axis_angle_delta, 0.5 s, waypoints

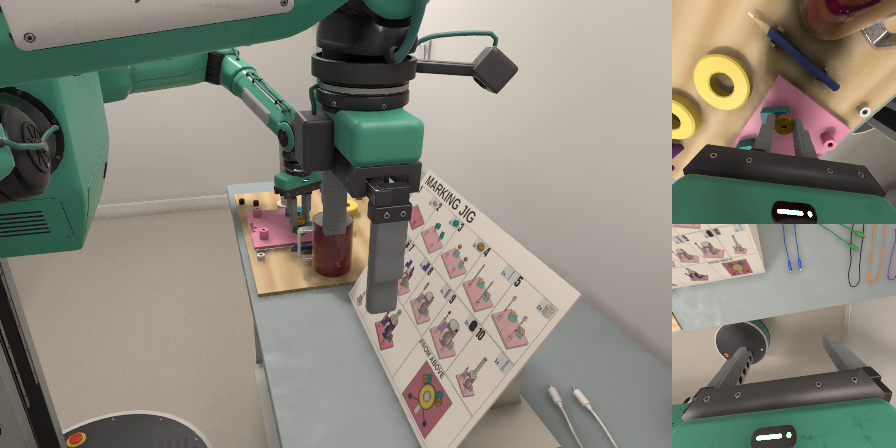R 425 -549 384, 0 0 -100, 0 -100 0, 110. L 532 179 62, 0 1 -100, -90 -43 0, 27. Base. Camera 313 -871 579, 26 86 -44, 96 -28 2

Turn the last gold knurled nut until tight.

right position: 0.0 0.0 0.0; rotation: -0.53 -0.84 -0.03 0.1
left position: 0.0 0.0 0.0; rotation: 0.01 -0.01 -1.00 66.8; gripper: 2.1
base: 0.0 0.0 0.0
